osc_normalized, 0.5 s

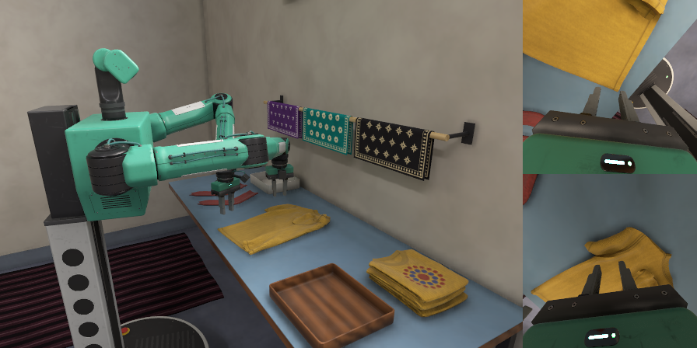R 644 152 95, 0 1 -100, 100 2 0, 33. L 404 53 90, -1 0 -100, -81 -59 1, 35. Base. Camera 278 -1190 637, 20 93 -31, 98 -22 -3

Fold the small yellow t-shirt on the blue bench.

[-0.152, 0.122, -0.037, -0.006, -0.015, 0.332, 0.39, -0.068, 0.213, -0.042, -0.010, 0.001, -0.431, 0.37, 0.000, 0.000, 0.000]
